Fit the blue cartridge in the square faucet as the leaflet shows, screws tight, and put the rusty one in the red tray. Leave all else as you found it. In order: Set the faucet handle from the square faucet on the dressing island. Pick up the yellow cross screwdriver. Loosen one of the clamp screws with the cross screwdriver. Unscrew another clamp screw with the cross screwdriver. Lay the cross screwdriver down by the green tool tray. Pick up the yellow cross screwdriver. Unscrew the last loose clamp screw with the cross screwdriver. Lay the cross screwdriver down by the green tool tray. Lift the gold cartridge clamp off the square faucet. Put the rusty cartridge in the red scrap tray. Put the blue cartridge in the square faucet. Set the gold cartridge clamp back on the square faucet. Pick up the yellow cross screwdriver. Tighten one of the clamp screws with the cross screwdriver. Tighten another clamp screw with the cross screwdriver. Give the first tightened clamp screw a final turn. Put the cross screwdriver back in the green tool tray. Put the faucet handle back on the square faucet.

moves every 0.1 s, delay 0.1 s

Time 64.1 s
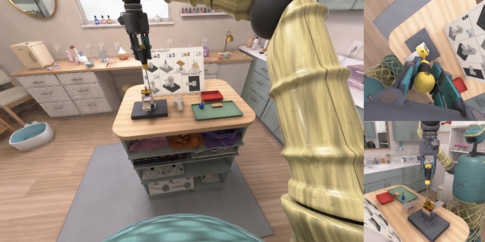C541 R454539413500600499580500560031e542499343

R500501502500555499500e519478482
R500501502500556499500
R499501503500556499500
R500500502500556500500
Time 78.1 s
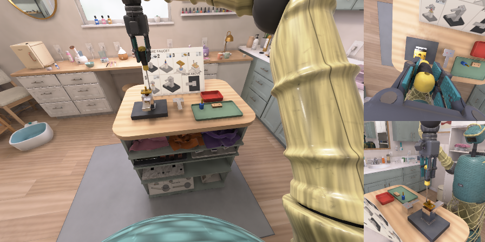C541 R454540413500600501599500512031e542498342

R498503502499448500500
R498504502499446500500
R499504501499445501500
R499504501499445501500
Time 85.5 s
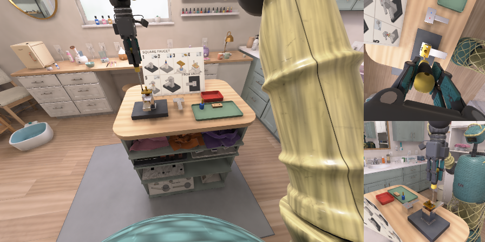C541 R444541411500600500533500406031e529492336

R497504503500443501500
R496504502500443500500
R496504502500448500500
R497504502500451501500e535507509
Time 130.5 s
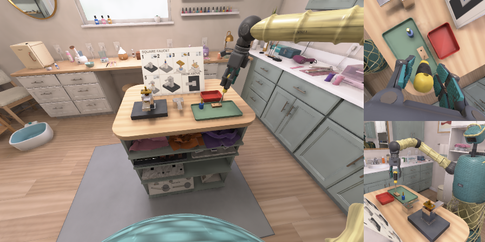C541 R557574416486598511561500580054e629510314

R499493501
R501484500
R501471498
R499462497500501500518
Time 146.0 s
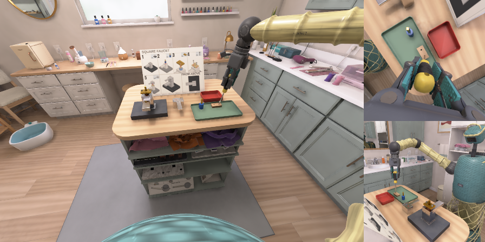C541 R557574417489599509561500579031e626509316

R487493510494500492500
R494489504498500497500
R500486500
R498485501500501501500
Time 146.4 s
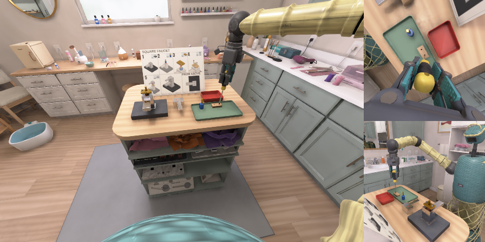C541 R555569419496600504561500579031e619505320

R490479502499504500500
R482469500499508499500
R473463498500512499500
R465465499500515499500
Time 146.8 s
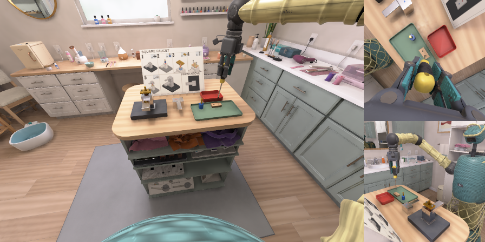C541 R548557418496600503570500571031e612499319

R460471500499517499500
R458475500499518500500
R455480500499517500500e481485498
R452484500499515500500
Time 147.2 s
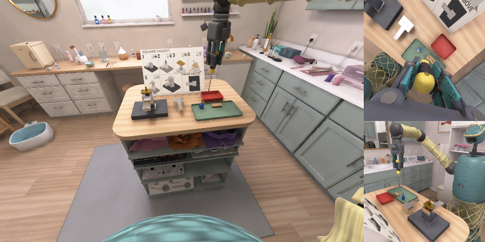C541 R531545417498600503586501551031e597490321

R449488500499514499500
R448492500499513499500
R448493499500513500500
R449493500500514500500
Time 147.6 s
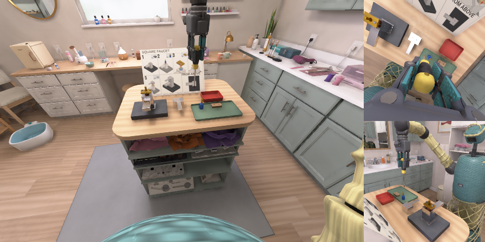C541 R509540416499600502595500533031e579484324

R448492500500514500500
R447493500499513500500
R447494500499513500500
R448494500500514500500
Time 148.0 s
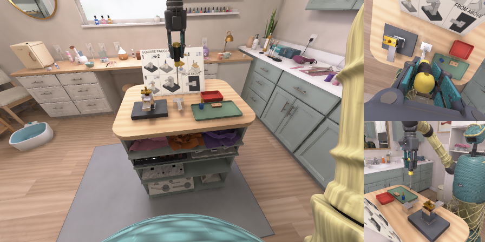C541 R486537415499600501599500513031e560482326

R448494499500514500500e483500502
R449496499500513500500e488505506
R450501499499512500500e490506507
R455505499499511500500e496508510
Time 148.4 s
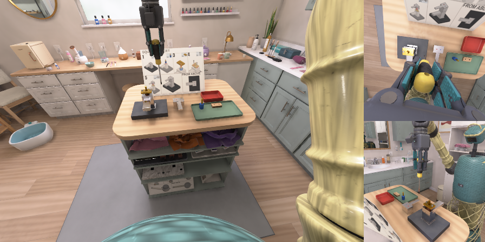C541 R465534414500600500600500493031e542485330

R465505499500509500500e505506507
R477505500500510500500
R489503501500525500500
R495502501500542500500
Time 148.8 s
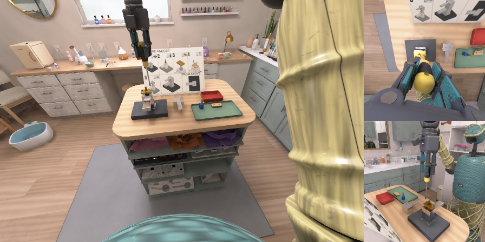C541 R454536413500600500597500477031e535488332

R498501501500550500500
R499501501500552499500
R499501502500553499500
R499501503500552499500e506481479
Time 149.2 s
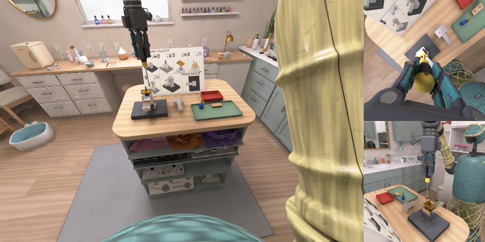C541 R454536412500600500556500417031e530483327

R499501503500551500500
R499501502500548500500
R499501502500531499500
R499501502500511499500
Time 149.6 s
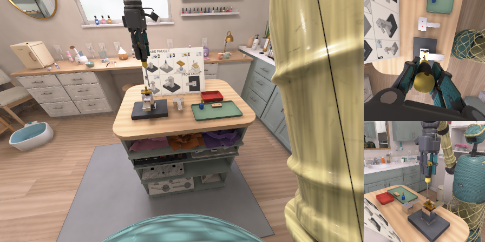C541 R454536413500600500485500401031e522479320

R499502503
hold
hold
hold
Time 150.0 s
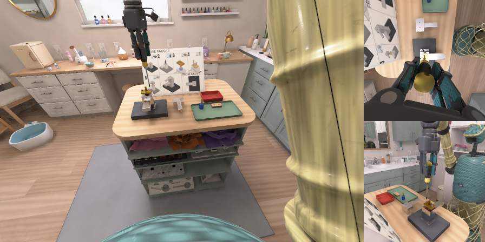C541 R454536413500600500484500401031e521479319

hold
hold
hold
hold
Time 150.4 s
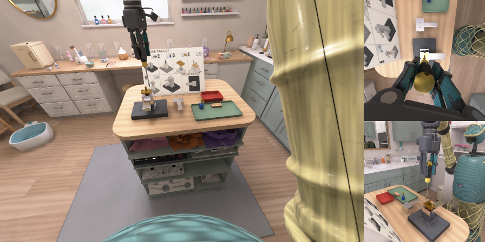C541 R454536413500600500484500401031e521479319

hold
hold
hold
R500502503
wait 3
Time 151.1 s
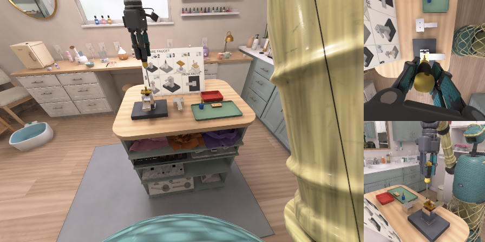C541 R454536413500600500484500401031e521479319

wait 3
R498504502
R498507503e528495501
R498509503e532497504
R499509503e533497504
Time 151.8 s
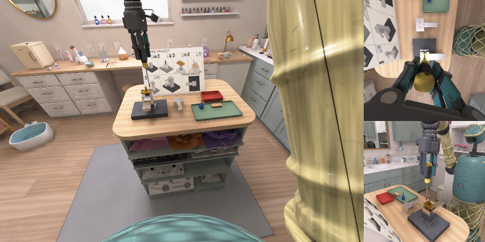C541 R454537413500600500484500401031e522479320

R500508502e533496503
R499506502500498500500e532496503
R498505502500487500500
R497504503500473500500
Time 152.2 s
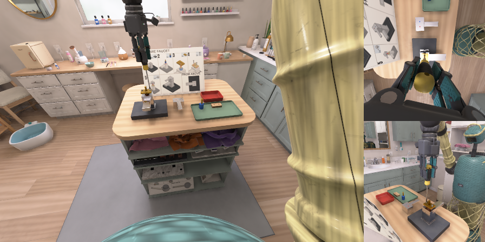C541 R454540413500600500488500401031e526481324

R498504503500458501500
R498504502500448501500
R498503502500445501500
R498503502500444501500
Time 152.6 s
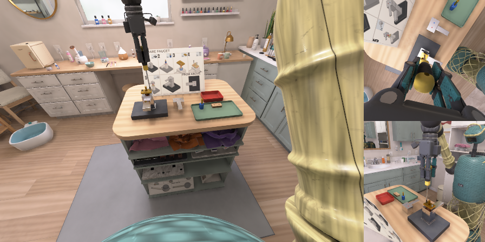C541 R454540413500600500550500413031e533486331

R498503502500444501500
R498503501500444501500e541509512
R498503501500444501500
R498503501500444501500
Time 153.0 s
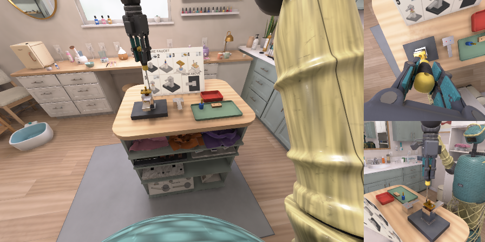C541 R454540412501600500598499479031e538492337

R499503501500444501500
R499503502499444502500
R499503502499444502500
R499503502499444501500
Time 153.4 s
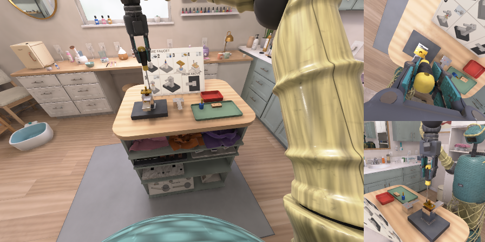C541 R454540412501600501581499558031e543499343

R499503502499444501500
R499503502499444501500
R499503503499446501500
R499503503499446501500e533513508
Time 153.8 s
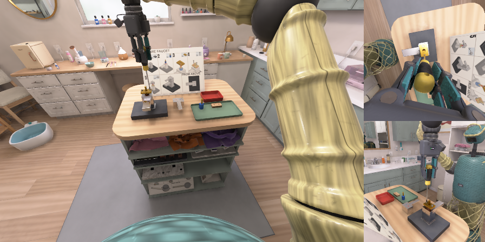C541 R454540412501600501512499599031e546506348

R499503503499446501500
R499503503499448501500
R499503503499448501500
R499503503499448501500
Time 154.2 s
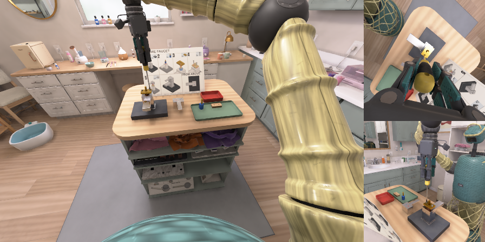C541 R455540412500600501437500578031e547512352

R498503503499447500500
R498503503499447500500
R498503503500461500500
R499503502500482500500
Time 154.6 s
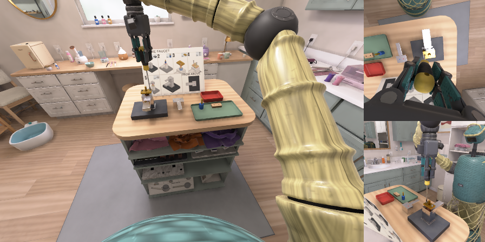C541 R455540413500600500401500512031e547517355

hold
R498503502
hold
R498500502
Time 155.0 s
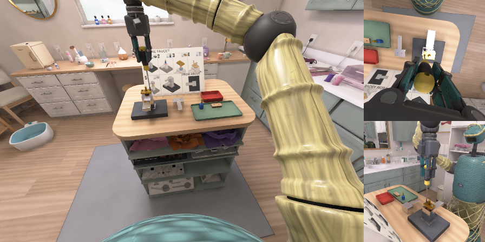C541 R455540413500600500400500504031e547517355

R498496502e524491494
R498495502499514500500e524486491
R498497501500535500500
R498500501500549500500
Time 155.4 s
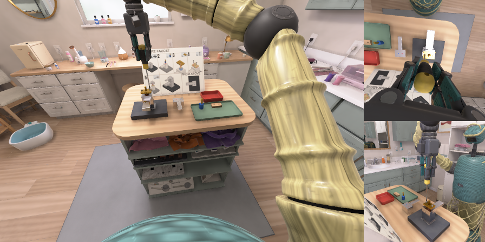C541 R455539413500600500401500512031e546514353

R499501501500553500500
R499501501500553500500
R499501501500553500500
R498501501499553500500
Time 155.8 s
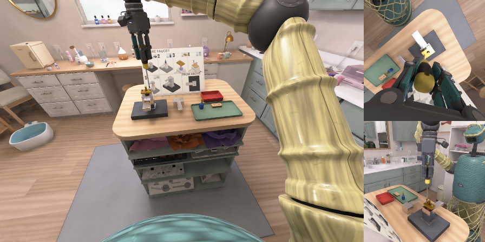C541 R455538412500600501436499577031e546508350

R497501501499552500500
R497501502500553499500
R498501502500554499500
R497501502500556500500
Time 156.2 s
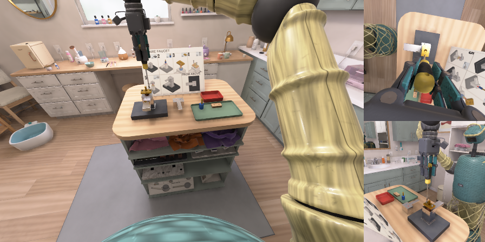C541 R454538412500600500520500598031e544501345

R498501502500556500500
R498501502500555499500e518479483
R498501502500555499500
R497501503500556500500
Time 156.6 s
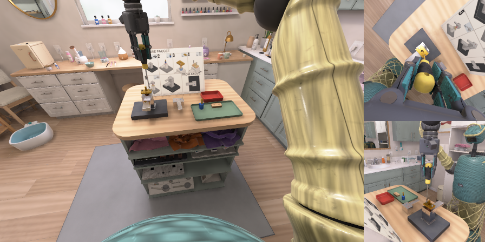C541 R454538412500600500586500551031e540494339

R498501503500556500500
R499501504500556499500
R499501503500555499500e511479480
R498501503500556500500
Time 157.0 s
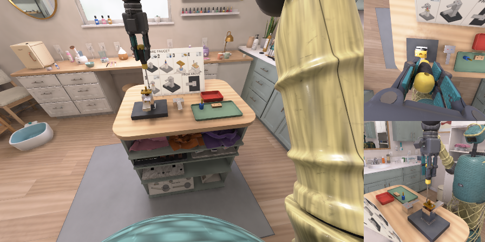C541 R454538412500600500596500470031e535488333

R499500503500556499500
R500501503500555499500
R500502504500555499500
R500501503500553499500
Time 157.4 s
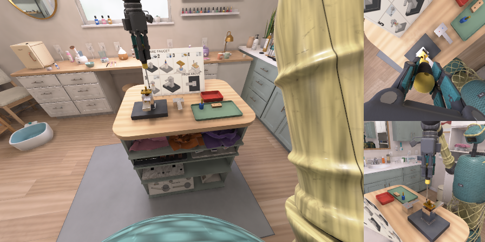C541 R454538413500600500543500410031e529483326

R499500503500544499500e518489490
R499502502500531500500
R500508503500515500500
R500510502500500500500
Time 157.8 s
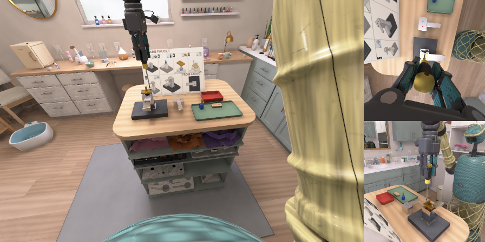C541 R454538413500600500487500401031e527481324

R498506502500483500500
R497503502500467500500
R497503502500455500500
R498503502500447500500
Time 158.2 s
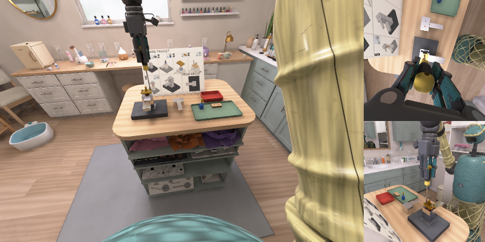C541 R454540413500600500520500402031e530484328

R498503502500444501500
R498503502500444501500
R498503501500444501500
R498503501500444501500
